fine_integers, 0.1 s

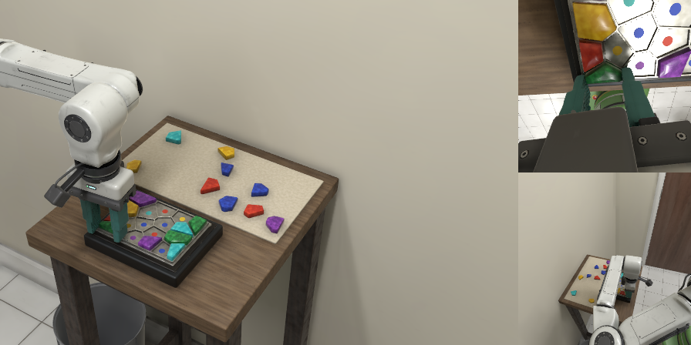R 541 -175 51, 0 1 -100, -29 -96 -1, 40. Base. Camera -245 -476 836, 78 5 -63, 10 -99 4
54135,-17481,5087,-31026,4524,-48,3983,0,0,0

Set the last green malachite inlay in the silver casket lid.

54129,-17506,5111,-31038,4535,-56,5483,3,-1,1
